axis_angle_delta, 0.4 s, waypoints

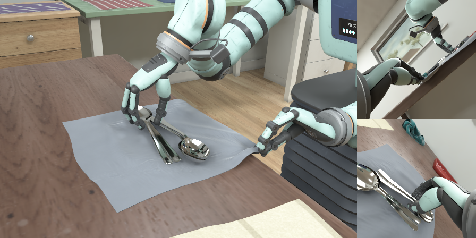R 614 -43 23, 0 0 -100, 100 -7 0, 17, tips 13 25 105, 17 54 105, 3 54 105. L 481 102 8, 85 -5 -52, -53 0 -85, 0, tips 7 -42 103, 20 -41 105, 3 -54 104. Base. Camera 820 452 290, -42 -79 -44, -88 47 1

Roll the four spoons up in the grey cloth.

right position: 0.0 0.0 0.0; gripper: 0.1; thumb: 0.0 0.8 0.0; index: 0.0 -0.8 0.0; middle: 0.0 -0.8 0.0
left position: 0.0 0.0 0.0; rotation: 0.96 0.27 0.01 0.1; thumb: 0.7 -1.3 -0.4; index: -0.4 1.1 -0.5; middle: 0.0 0.2 0.0
